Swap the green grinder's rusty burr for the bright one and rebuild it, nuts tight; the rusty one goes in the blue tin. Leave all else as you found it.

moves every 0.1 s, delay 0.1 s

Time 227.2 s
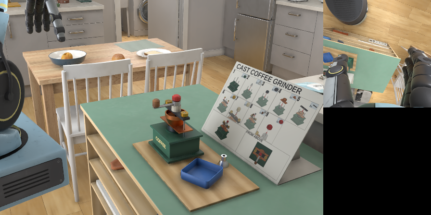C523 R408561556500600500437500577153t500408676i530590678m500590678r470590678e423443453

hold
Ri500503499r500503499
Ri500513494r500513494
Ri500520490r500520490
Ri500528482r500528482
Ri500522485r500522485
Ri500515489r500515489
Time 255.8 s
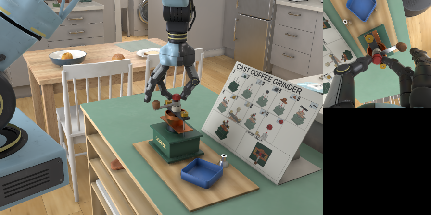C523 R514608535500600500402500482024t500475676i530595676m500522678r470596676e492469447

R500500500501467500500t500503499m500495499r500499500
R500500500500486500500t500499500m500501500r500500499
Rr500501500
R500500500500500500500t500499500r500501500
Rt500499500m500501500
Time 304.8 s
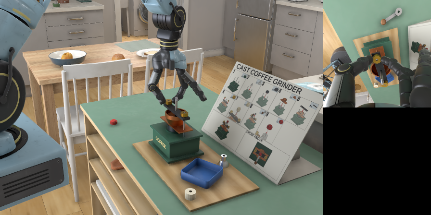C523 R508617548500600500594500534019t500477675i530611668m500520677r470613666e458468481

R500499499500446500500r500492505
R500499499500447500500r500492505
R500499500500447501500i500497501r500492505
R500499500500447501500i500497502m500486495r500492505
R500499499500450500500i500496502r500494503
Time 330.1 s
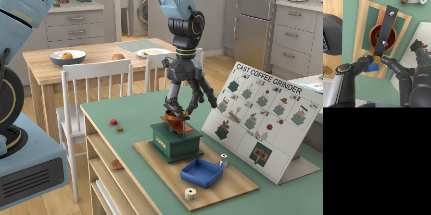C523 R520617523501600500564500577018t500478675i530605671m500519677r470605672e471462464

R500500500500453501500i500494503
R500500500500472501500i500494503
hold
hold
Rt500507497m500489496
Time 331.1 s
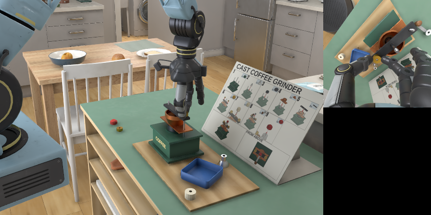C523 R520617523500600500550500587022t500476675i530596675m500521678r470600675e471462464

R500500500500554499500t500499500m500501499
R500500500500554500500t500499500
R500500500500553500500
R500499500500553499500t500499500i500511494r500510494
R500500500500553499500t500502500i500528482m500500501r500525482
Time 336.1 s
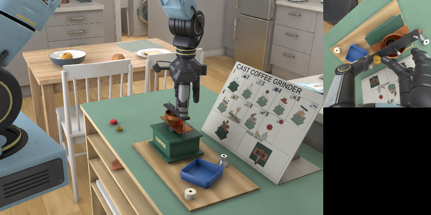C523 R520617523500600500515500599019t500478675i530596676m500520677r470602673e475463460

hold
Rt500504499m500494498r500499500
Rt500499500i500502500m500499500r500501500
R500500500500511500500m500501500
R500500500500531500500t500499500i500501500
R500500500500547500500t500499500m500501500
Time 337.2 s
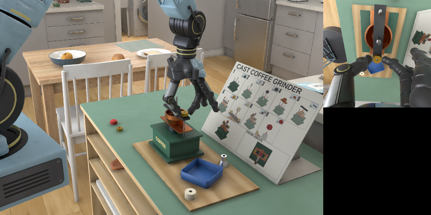C523 R520617523500600500596500528026t500474676i530596676m500523678r470602674e464462470

R500500499500553499500t500501500i500529481r500523483
R500500499500553500500t500504500m500497500
R500500500500554500500t500505500m500496500
R500500500500542500500t500501500m500499500
R500500500500522499500t500502499i500500499m500497499r500500499
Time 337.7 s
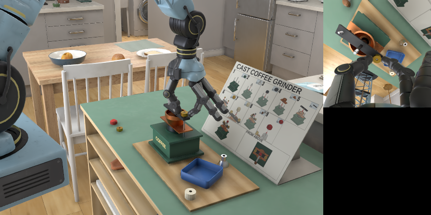C523 R520617523500600500581500442022t500477676i530624657m500522678r470624658e455464478

R501500500500494500500t500505498i500496503m500491497r500496503
R500500500500468500500t500509497i500493506m500486495r500492506
R500500500500452500500i500492506r500492506
R500499499500447500500t500509497i500492506m500487496r500492506
R500499499500446500500t500509497i500492506r500492506
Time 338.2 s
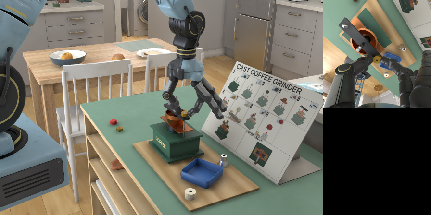C523 R520617523500600500599500489018t500478675i530615664m500519677r470615664e460463473

R500500500500446500500i500492505r500492505
R500500500500446500500i500492505r500492505
R500500500500447501500i500492505r500492505
R500500500500447501500i500492505r500492505
R500500499500447500500i500492505r500492505
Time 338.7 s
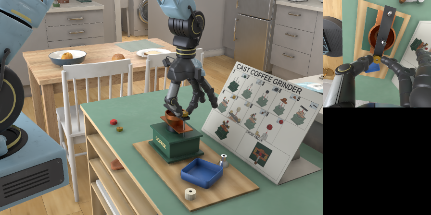C523 R520617523500600500567500575018t500478675i530604672m500519677r470604672e469462465

R500500500500446500500i500492504r500491504
R500500500500458500500t500504499i500499501m500494498r500498501
R501500500500478501500t500499500i500505497m500499500r500505497
R500500500500505500500i500506497m500501500
R500500500500531500500t500499500
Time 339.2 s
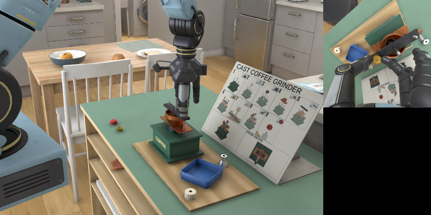C523 R520617523500600500519500598021t500477676i530603673m500521678r470602673e475463460

R499500500500548500500t500499500m500501500r500502499
R500500500500554500500t500499500
R500500500500554500500t500498499m500501499
R500500500500554500500
R500499500500554499500t500499500i500506496m500502500r500506497
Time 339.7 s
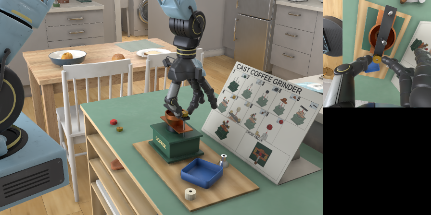C523 R520617523500600500589500546024t500475675i530604672m500522677r470604672e466462468

R500499500500554499500i500511493r500511493
R500500500500553500500t500499501i500520485r500520486
R500500499500553500500t500502501m500497501
R500500500500553500500t500504500m500496500
R499500500500542499500t500505500
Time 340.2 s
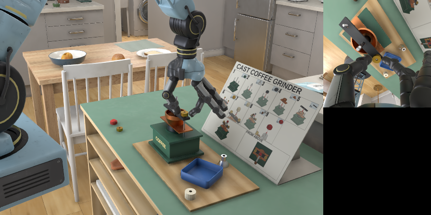C523 R520617523500600500589501454024t500475676i530623658m500522678r470623659e457463476

R500500500500522499500t500503499i500500501m500497499r500501499
R501500500500495500500t500505498i500494505m500491496r500498502
R501500499499468500500t500508497i500493506m500485494r500494505
R500500499499452500500i500490508m500486495r500491507
R500499500500446500500t500509497i500493505m500486496r500491507
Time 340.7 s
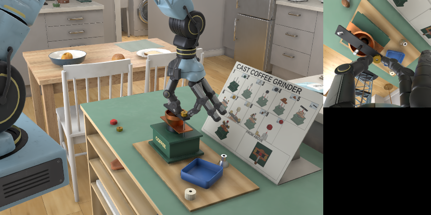C523 R520617523500600500595499470019t500477675i530614666m500520677r470616664e458463475

R500499500500446501500i500495503m500487496r500493505
R500500500500446501500i500498501
R500500500500446501500i500501499r500499501
R500500500500446500500
R500500500500447500500
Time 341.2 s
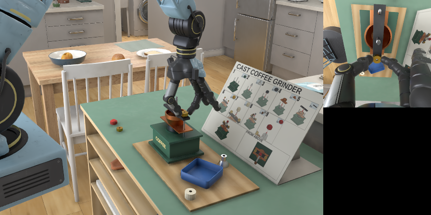C523 R520617523500600500579500561019t500477675i530603673m500520678r470607671e467462466

R500500500500447501500
R500500500500447501500
R500500500500458501500
R500500500501478500500
hold
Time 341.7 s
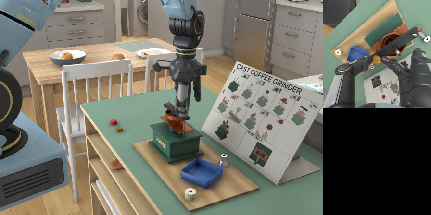C523 R520617523500600500515500599019t500477675i530603673m500520677r470608670e475463460

R500500500500500500500
R500500500
hold
Rt500506498i500504498m500490497
Rt500502499i500501499m500497499
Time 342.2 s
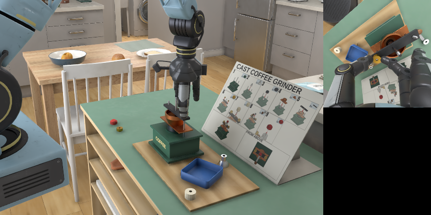C523 R520617523500600500515500599019t500477675i530603673m500520678r470608670e475463460

R500500500500503500500t500499500i500501500m500501500
R500500500500521500500i500499501
R500500500500540500500t500499500i500496503m500501500
R500500500500552500500t500499500
R500499499500554500500t500497500i500502499m500502500r500502499
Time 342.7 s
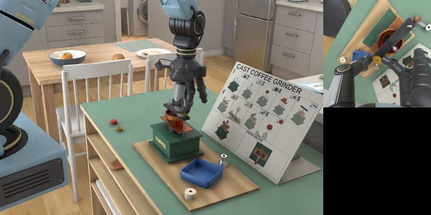C523 R520617523500600500558500581023t500476676i530601674m500522678r470608670e471462464

R500499499500554500500m500502500
R500500500500553499500m500502500
R500500500500553499500i500510494r500506496
R500500500500554499500r500510492
R500499500500554500500t500502500i500519485m500498500r500515488
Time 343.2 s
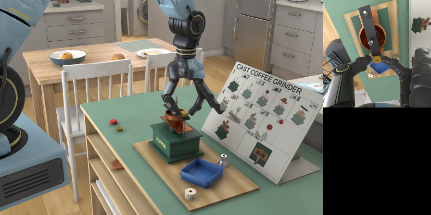C523 R520617523500600500600500500028t500473676i530609670m500524678r470613667e461462472

R500500500500553500500t500504500m500495500
R500500500500550500500
R500500500500532500500t500504500
R500500500500509500500t500502499i500501499m500496498
R500500499500480500500t500505498i500495505m500490496r500497502
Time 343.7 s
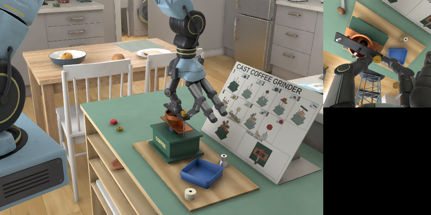C523 R520617523500600500579501439022t500476676i530624657m500521678r470624658e455464478

R500500499500459500500t500508497i500493506m500484494r500493506
R500500500500448500500i500493506m500486495r500492507
R500500500500446500500t500508497i500492506r500492506
R500500500500446500500i500492506r500492506
R500500500500446500500t500508498i500492506r500492506
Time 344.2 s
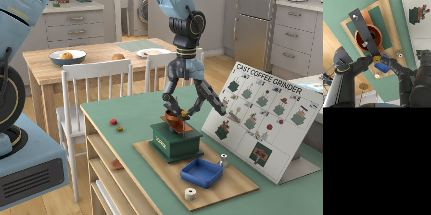C523 R520617523500600500598500518018t500478675i530614666m500519677r470611668e463462470

R500500500500447500500i500492505
R499500500500447500500i500492505
R499500500500447501500
R500500500500446501500i500493504m500487495
R500500500500450501500t500505498i500496502m500490496
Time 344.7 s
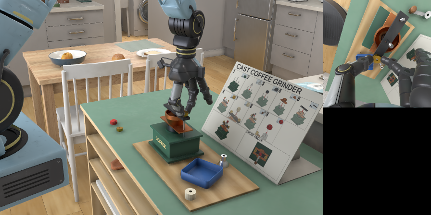C523 R520617523500600500543500590018t500478675i530604672m500519677r470609670e472462462

R500500500500468500500t500502499i500501500m500496499
R500500500500490500500t500499500i500504498m500501500
R499500500500519500500
R500500500500541500500t500499500m500501500
R500500500500552500500t500499500
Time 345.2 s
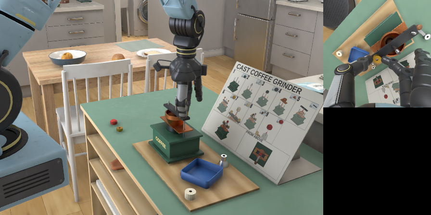C523 R520617523500600500541500591022t500476675i530605672m500522678r470609670e472462462

R500500500500554500500t500498500m500501500
R500500500500554499500
R500500500500554499500
R500500500500554499500i500507495m500501500r500506496
R500500499500554500500i500511492m500501500r500508494
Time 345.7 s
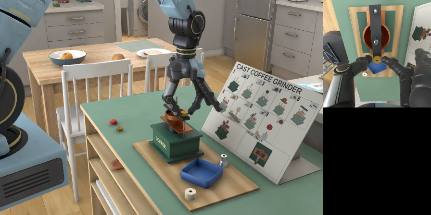C523 R520617523500600500598500519025t500474675i530606671m500523678r470609669e463462470

R500499499500553500500t500501500i500518486m500498500r500515487
R500499500500553499500t500504500m500496500
R500500500500550499500
R500501500500532500500t500500501m500499500
R500500500500509500500t500503499i500499501m500493498r500505496
